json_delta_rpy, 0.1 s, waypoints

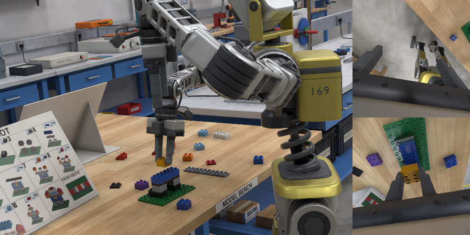R 370 -104 111, 12 17 -98, -82 57 0, 30. L 311 291 380, 0 0 -100, 0 -100 0, 110. Base. Camera 144 1558 628, 10 -97 -23, -99 -9 -8

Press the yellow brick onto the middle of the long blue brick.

{"right": {"position": {"x": -2.1, "y": 4.5, "z": -12.6}, "rotation": {"roll": 0.2, "pitch": 0.3, "yaw": 1.0}, "grip": 0.00}, "left": {"position": {"x": 0.0, "y": -0.4, "z": 0.2}}}
